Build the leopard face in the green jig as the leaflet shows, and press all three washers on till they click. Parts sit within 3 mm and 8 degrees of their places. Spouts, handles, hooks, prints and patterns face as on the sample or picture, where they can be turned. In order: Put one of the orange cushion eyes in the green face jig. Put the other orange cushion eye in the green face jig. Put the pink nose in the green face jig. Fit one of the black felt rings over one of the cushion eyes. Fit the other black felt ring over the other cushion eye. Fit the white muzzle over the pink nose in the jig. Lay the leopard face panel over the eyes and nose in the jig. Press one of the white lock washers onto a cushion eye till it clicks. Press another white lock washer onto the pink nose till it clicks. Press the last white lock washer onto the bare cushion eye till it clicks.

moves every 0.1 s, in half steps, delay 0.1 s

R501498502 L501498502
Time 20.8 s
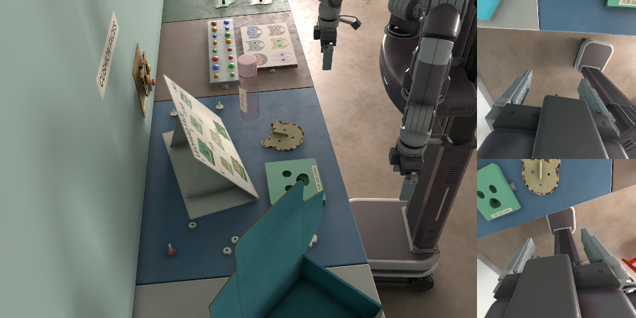C545 R560729597500600500506500600094e609634627 L596745466500600501506499600094e614639512

B503499504
B512497514
B525495529
R493502505 B537493542
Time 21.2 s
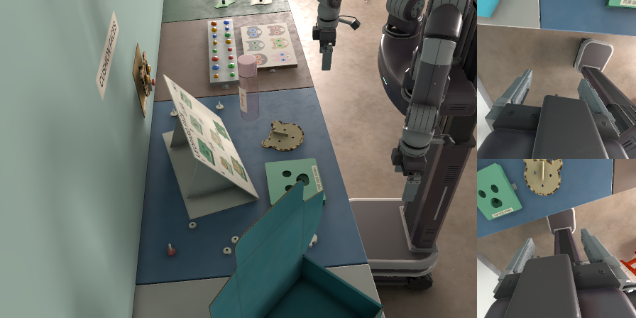C545 R558729595499600500503500600094e606634627 L598745465499600501503499600094e614639512

B546491553
B553490562
B559490568
B561490570
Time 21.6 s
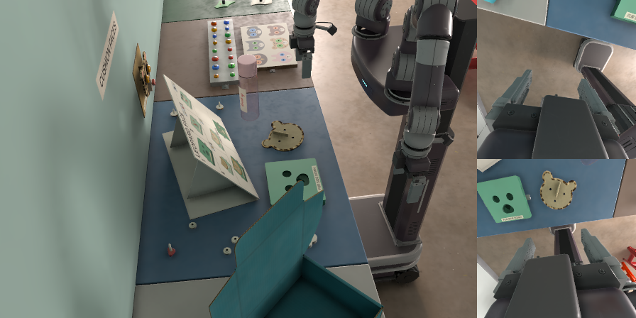C545 R537729585500600500486500599094e582634624 L598745464500600500486500599094e608639512

B561489570
B558490568
B552491561
B545492552
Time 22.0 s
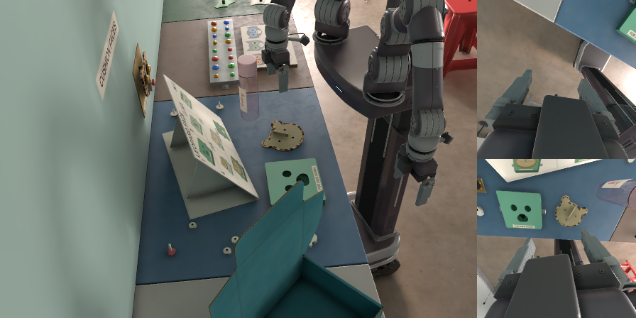C545 R515730567500600500466500594094e552634615 L600745461500600501465499594094e600639510

B535493541
B523495528
B511497513
hold
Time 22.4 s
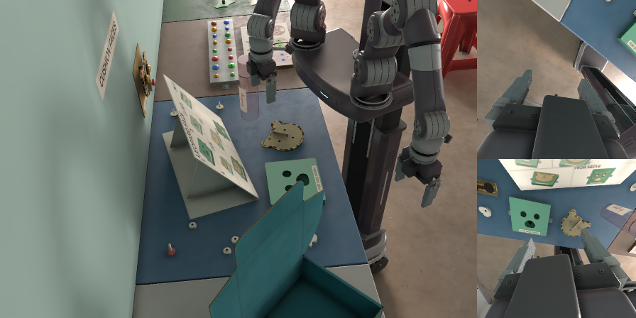C545 R505730555500600500456500590094e534634606 L602746460500600501455499589094e596639509

hold
hold
hold
hold
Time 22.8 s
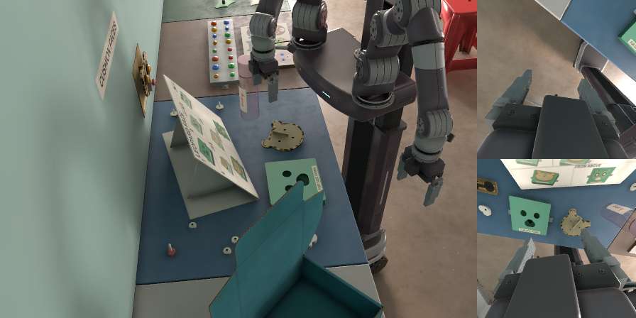C545 R507729556500600500456500590094e534634606 L603745460499600500455499589094e595639509

hold
hold
hold
R490504517500500500460
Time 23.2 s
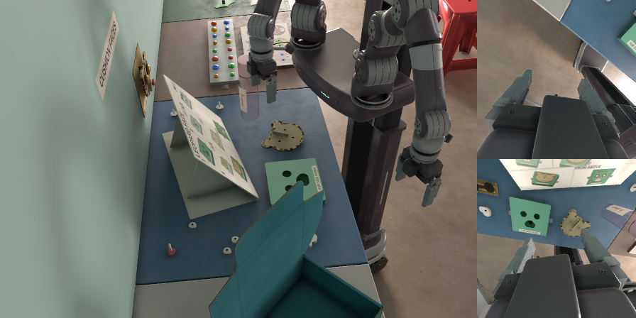C545 R506730555500600500456500590094e533634606 L602745460500600501455499589094e595639509

R473512533500500500460
R454522551500500500460
R439530566500500500474
R436534576
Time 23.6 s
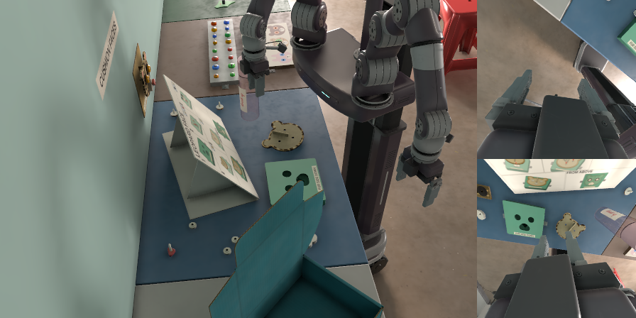C545 R499733563500600500456500590028e531634608 L602745460500600501455499589094e595639509

R438536580
R440536581
R442536580
R442536580
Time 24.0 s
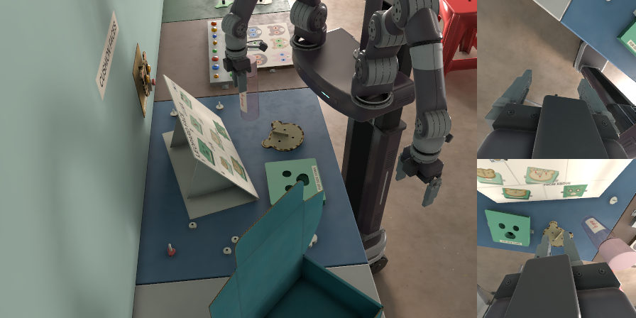C545 R485742580501600500456501590028e523636611 L602745460500600501455499589094e595639509

R441538583
R441538583
R443538582
R442538580
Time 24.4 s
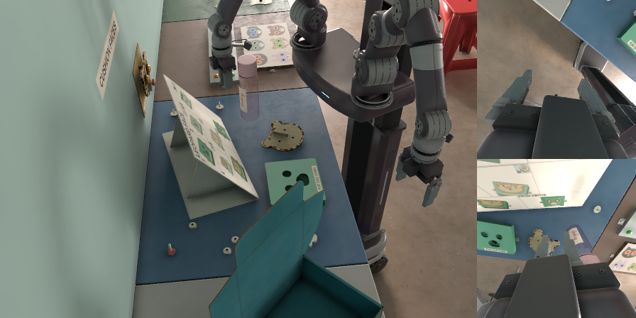C545 R472750597501600499456501590028e513640616 L602745460500600501455499589094e595639509

R443540582
R448544582
R451550581501500502500
R459558578
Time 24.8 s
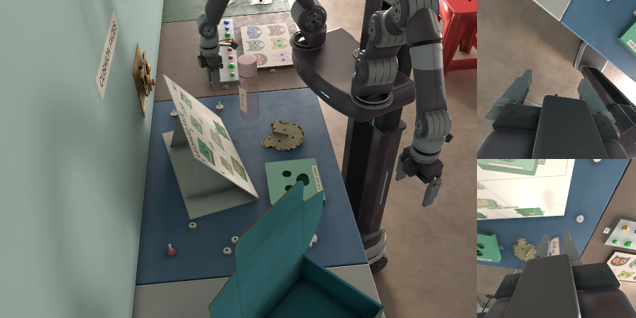C545 R460760614501600499456501590028e501646622 L602745460500600501455499589094e595639509

R468566574
R486576566
R504584557
R517586545
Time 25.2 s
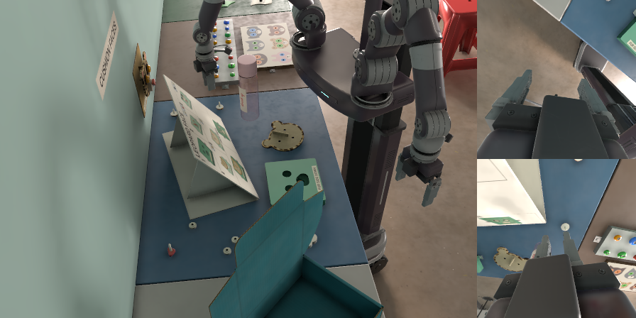C545 R454773628501600499456501590028e490657630 L602745460500600501455499589094e595639509

R525584535
R525564524
R515540515
R508518508
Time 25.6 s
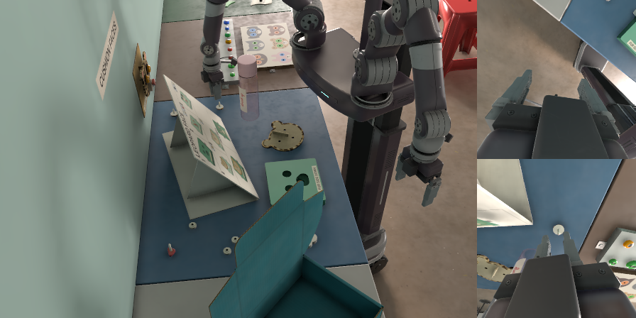C545 R459791636501600500456501590028e483669635 L602745460500600500455499589094e595639509

hold
R503500501
hold
hold
hold
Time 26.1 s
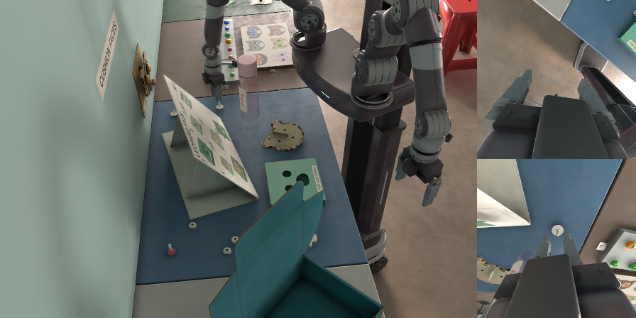C545 R459793637500600500456500590028e482671636 L602745460500600500455499589094e595639509

R503498503
hold
hold
hold
R501514502
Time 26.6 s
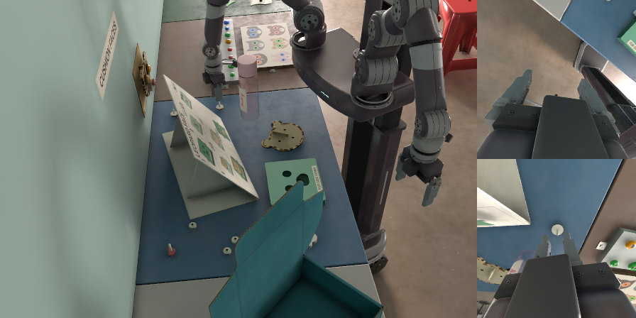C545 R459793637500600500456500590028e482670636 L602745460500600500455499589094e595639509

R499528503
R500534504
R500532504
R501524502
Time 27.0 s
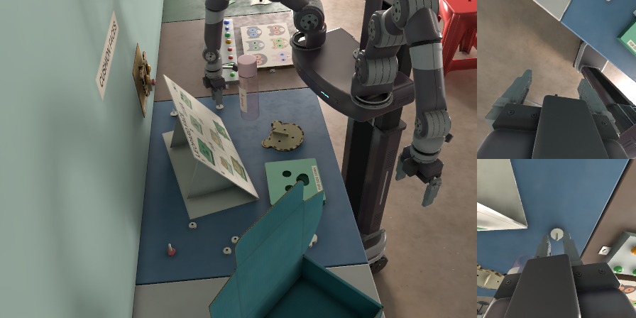C545 R459799637500600500456500590028e480675636 L602745460500600500455499589094e595639509

R500518500
R503514501
R503510501
hold
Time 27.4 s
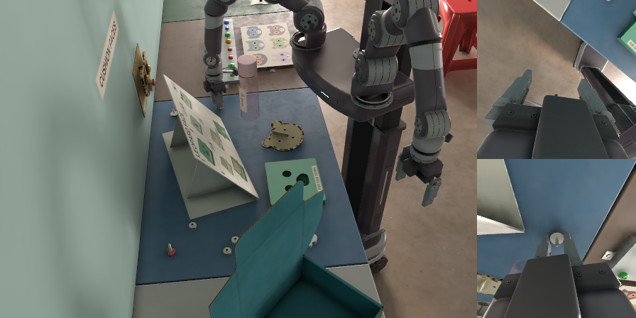C545 R459803637500600500456500590028e479679636 L602745460500600500455499589094e595639509

hold
R501498502500500500472
hold
hold
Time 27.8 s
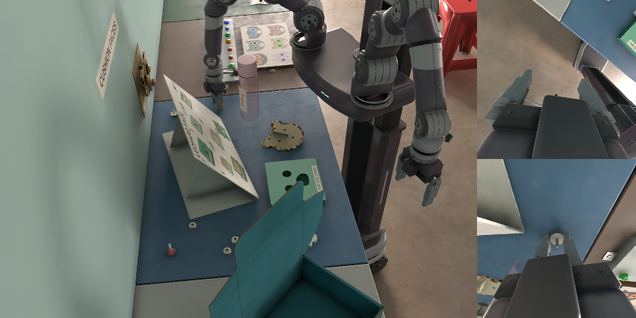C545 R459804637500600500456500590028e478680636 L602745460500600500455499589094e595639509

hold
R501496502
R501480502
R502460499
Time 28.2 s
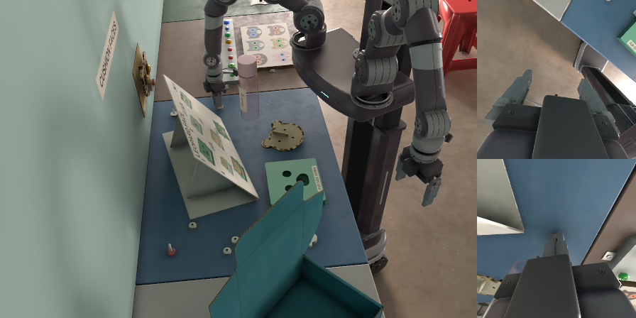C545 R459803637500600500456500590006e478680636 L602745460500600500455499589094e595639509

R498440490500488500500
R493426479500476500500
R488426462500468500500
R483430444499466498500
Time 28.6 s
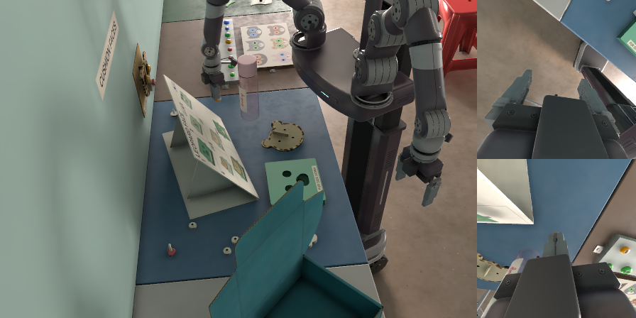C545 R458789634499600500446499584006e483669634 L602745460500600500455500589094e595639509

R478432431499466498500
R477438423497468499500
R486444415497470499500
R499452409498474501500
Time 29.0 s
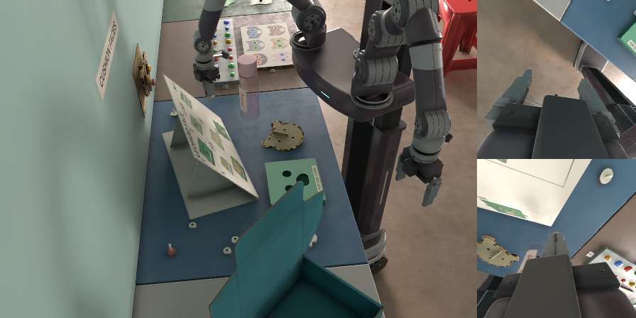C545 R454775618500600500426500568006e488660625 L602745460500600500455500589094e595639509

R518466408500478500500
R535480407499482498500
R552494411497486499500
R561504416498490501500
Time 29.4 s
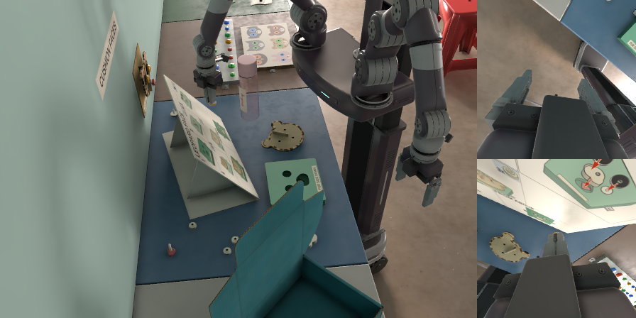C545 R457769600500600501418499557006e495655613 L602745460500600500455500589094e595639509

R567512422498494501500
R573518426497496499500
R577520429497500499500
R575522430497504499500
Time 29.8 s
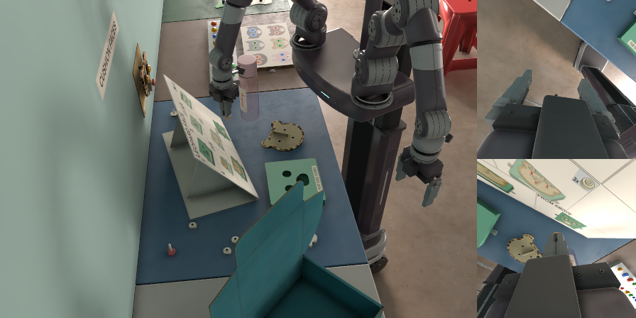C545 R472772582499600501415499552006e502655602 L602745460500600500455499589094e595639509

R578522431499510498500
R578522431499514498500
R576522432497516499500
R576524432497520499500
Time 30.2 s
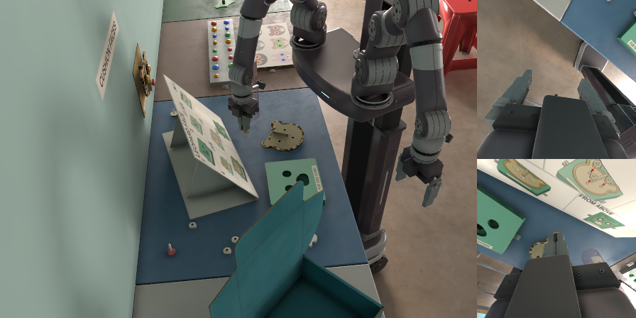C545 R490777565499600501419499559006e510658590 L602745460500600500455499589094e595639509

R576524432497524499500
R576524432497528499500
R575522430499532498500
R573522431499534498500
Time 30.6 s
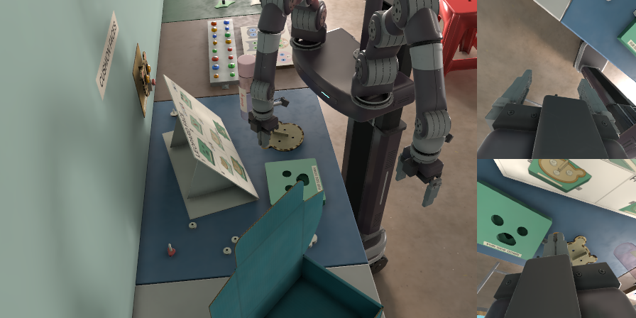C545 R506782549499600500432499573006e519663579 L602745460500600500455499589094e595639509

R566520436497534499500
R557518444497532499500
R541514459497526499500
R526508474497516499500
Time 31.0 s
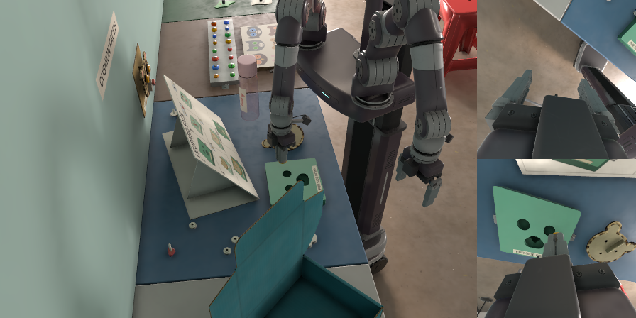C545 R518786537500600501449499586006e529669570 L602745460500600500455499589094e595639509

R512502488497508499500
hold
R501500502
hold
R501502502
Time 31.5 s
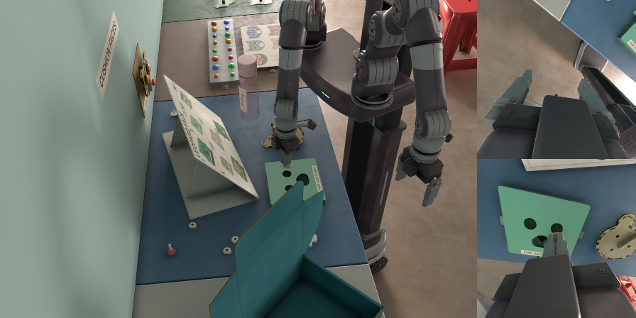C545 R522787533500600500456500590006e531671568 L602745460500600500455499589094e595639509

R499518503
R499534503
R499542503
R499540503
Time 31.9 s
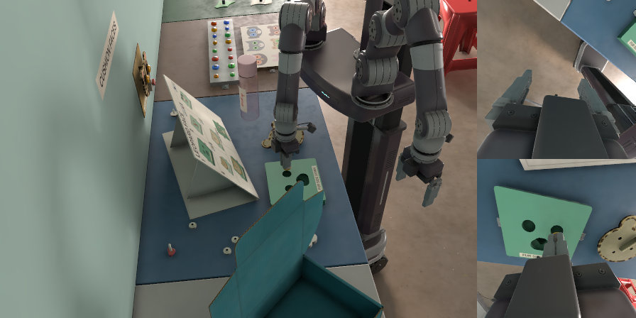C545 R522791533500600500456500590006e531674567 L602745460500600500455499589094e595639509

R499528503
R501518502
R501512502
R501508502
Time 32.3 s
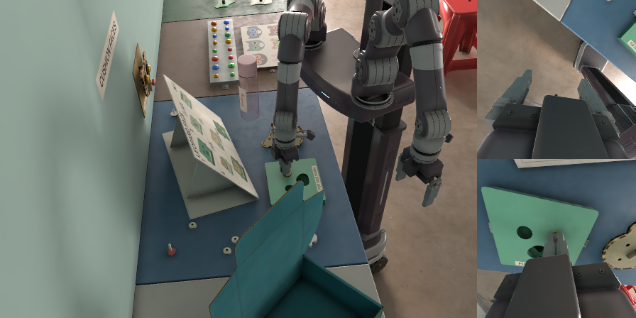C545 R522798533500600500456500590006e530680565 L602745460500600501455499589094e595639509

R502504504
hold
hold
R501498502
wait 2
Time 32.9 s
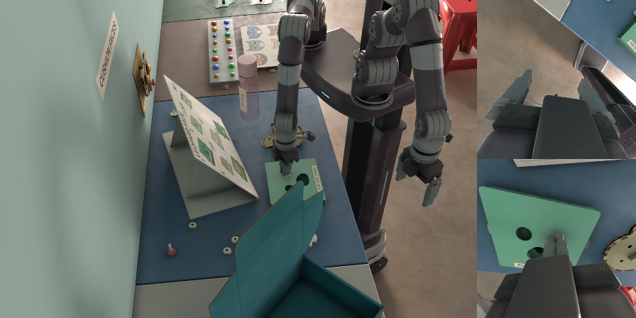C545 R522799532500600500456500590006e530681564 L602745460500600501455499589094e595639509

hold
R499498503500500500516
hold
hold
hold
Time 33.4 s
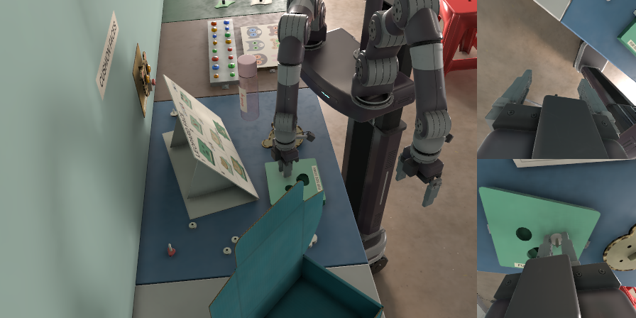C545 R521799532500600500456500590022e530681564 L602745460500600501455499589094e595639509

R501492502
R502474504
R498454510500508500518
R483440522500528500500
R465438541500546500500
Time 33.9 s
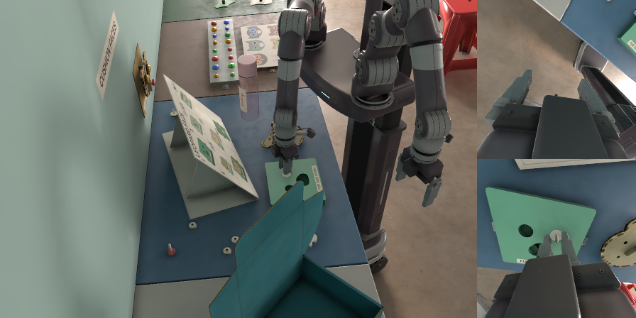C545 R521794533500600500458500591030e530676566 L602745460500600501455499589094e595639509

R447448561502556499500
R436460576502560499500
R433470584501558502500
R433478588501552502500
